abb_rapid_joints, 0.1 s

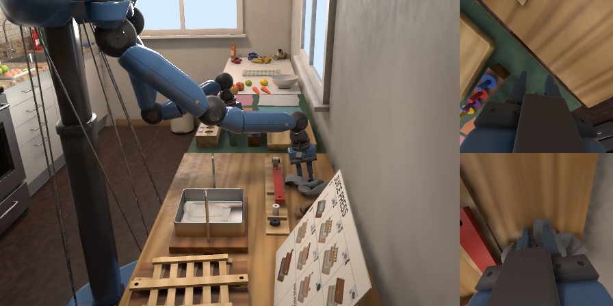R joints -11 41 41 -4 -73 -69, 684 -115 16, 18 -3 -98, 97 -17 18, 27. L joints 2 2 114 2 -107 -70, 470 219 93, 17 -3 -98, -92 -35 -15, 39. Torso joints 720. Base. Camera 232 -1426 709, 12 91 -40, 99 -14 -3
T_ROB_R: MoveAbsJ [-10.7,40.9,41.3,-3.6,-72.6,-68.7], vmax, fine, tool0;
T_ROB_R: g_MoveTo 26.5;
T_ROB_L: MoveAbsJ [1.7,2.4,114.2,2.2,-106.6,-70.5], vmax, fine, tool0;
T_ROB_L: g_MoveTo 39.3;
Set_torso [720.2];
Set_base [0.0,0.0,0.0];

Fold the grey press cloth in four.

T_ROB_R: MoveAbsJ [-10.6,41.0,40.8,-3.4,-71.7,-68.8], vmax, fine, tool0;
T_ROB_R: g_MoveTo 26.0;
T_ROB_L: MoveAbsJ [1.7,2.5,114.0,2.2,-106.6,-70.5], vmax, fine, tool0;
